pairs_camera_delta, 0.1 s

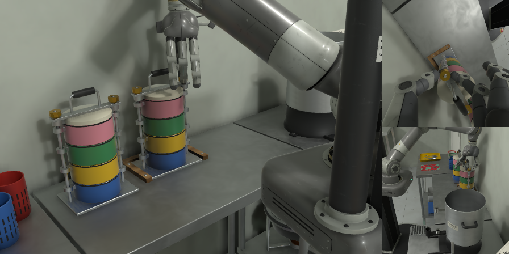R -23 -148 1179, 5 95 32, 8 32 -95, 25, tips 0 -26 176, 30 94 176, 0 23 178, -30 94 176. Camera 559, -4 -93 -38

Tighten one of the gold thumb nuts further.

position x=+0 y=+0 z=+0 grip=+5 thumb thumb_x=+0 thumb_y=-1 thumb_z=+0 index index_x=+0 index_y=+8 index_z=-4 middle middle_x=+0 middle_y=+3 middle_z=+0 ring ring_x=+0 ring_y=+8 ring_z=-4
